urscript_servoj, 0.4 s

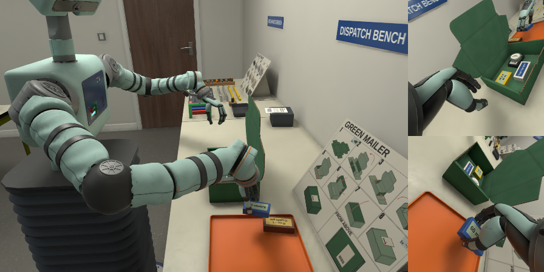R joints 54 58 -56 87 102 -62 -25, 537 -234 90, 14 -17 -98, 33 94 -11, 39, tips 13 12 104, 17 64 105, 3 64 105. L joints 26 60 -20 115 85 -69 39, 470 229 162, 0 -26 -97, -91 41 -11, 25, tips 13 -20 104, 17 -58 106, 3 -58 105. Torso joints 299. Base. Camera 415 -852 585, 0 91 -41, 100 -3 -5
servoj([0.9478, 1.0166, -0.9789, 1.5236, 1.7851, -1.0757, -0.4337]) # right
rq_move(131) # right
set_thumb([0.013, 0.012, 0.104]) # right
set_index([0.017, 0.064, 0.105]) # right
set_middle([0.003, 0.064, 0.105]) # right
servoj([0.4462, 1.0436, -0.3420, 2.0085, 1.4797, -1.2050, 0.6796]) # left
rq_move(175) # left
set_thumb([0.013, -0.020, 0.104]) # left
set_index([0.017, -0.058, 0.106]) # left
set_middle([0.003, -0.058, 0.105]) # left
set_torso([0.299])
set_base([0.000, 0.000, 0.0000])

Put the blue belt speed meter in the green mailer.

servoj([1.0786, 0.8724, -1.1169, 1.8357, 1.2480, -1.2960, 0.8103]) # right
rq_move(178) # right
set_thumb([0.014, 0.032, 0.101]) # right
set_index([0.017, 0.050, 0.102]) # right
set_middle([0.003, 0.058, 0.104]) # right
servoj([0.4475, 1.0426, -0.3428, 2.0056, 1.4800, -1.2051, 0.6779]) # left
rq_move(176) # left
set_thumb([0.013, -0.021, 0.104]) # left
set_index([0.017, -0.059, 0.105]) # left
set_middle([0.003, -0.059, 0.105]) # left
set_base([0.000, 0.000, -0.0003])
